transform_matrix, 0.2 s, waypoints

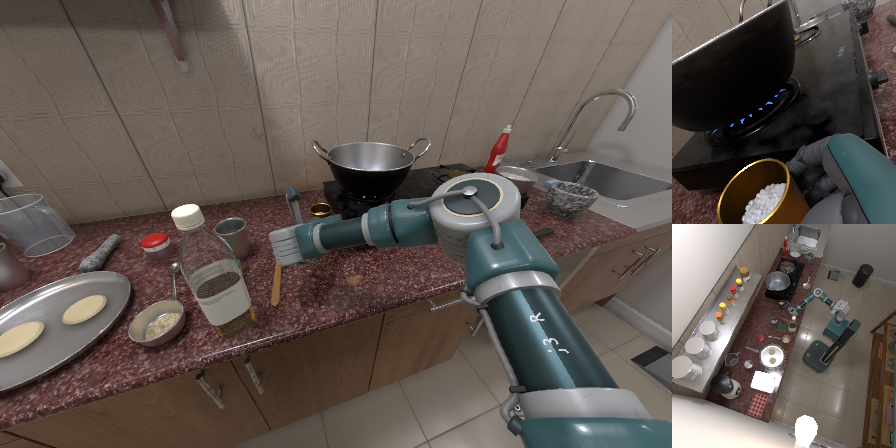R 687 63 920, 85 26 -46, 29 -96 -2, 55, tips 15 7 124, 21 77 125, 4 77 126, -12 77 121, -28 81 109. Base. Head 2 35. Camera 142 2 1295, 82 3 -58, 4 -100 0
matrix: 0.446 0.289 0.847 0.687 0.118 -0.957 0.264 0.063 0.887 -0.018 -0.461 0.920; gripper: 0.055; thumb: 0.015 0.007 0.124; index: 0.021 0.077 0.125; middle: 0.004 0.077 0.126; ring: -0.012 0.077 0.121; little: -0.028 0.081 0.109
base: 0.000 0.000 0.000
head: 0.040 0.611

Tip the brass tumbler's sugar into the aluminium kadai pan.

matrix: 0.448 0.292 0.845 0.687 0.114 -0.956 0.270 0.064 0.887 -0.025 -0.461 0.920; gripper: 0.036; thumb: 0.017 0.046 0.116; index: 0.020 0.058 0.121; middle: 0.004 0.067 0.123; ring: -0.012 0.070 0.121; little: -0.027 0.074 0.109
head: 0.029 0.611
